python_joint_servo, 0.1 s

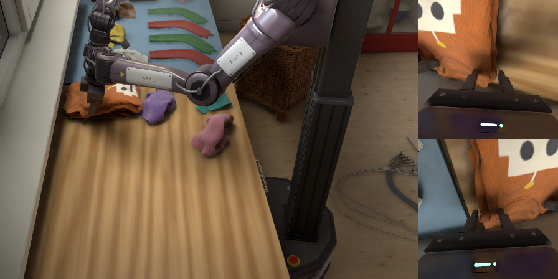R joints 67 2 -65 16 -58 -15 77, 682 -93 818, 21 23 -95, -23 96 18, 46. L joints 35 3 -20 59 -43 -65 75, 640 71 823, 30 -15 -94, -22 95 -22, 46. Torso joints 780. Base. Camera 177 1239 1717, 5 -76 -65, -100 -9 3
right.servo_j([1.169, 0.037, -1.135, 0.274, -1.014, -0.258, 1.338])
right.gripper.move(0.046)
left.servo_j([0.607, 0.058, -0.347, 1.030, -0.755, -1.129, 1.315])
left.gripper.move(0.046)
torso.move(0.780)
base.move(0.000, 0.000, 0.000)

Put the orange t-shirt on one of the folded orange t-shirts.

right.servo_j([1.170, 0.023, -1.136, 0.250, -1.005, -0.256, 1.329])
left.servo_j([0.611, 0.058, -0.351, 1.020, -0.749, -1.123, 1.312])
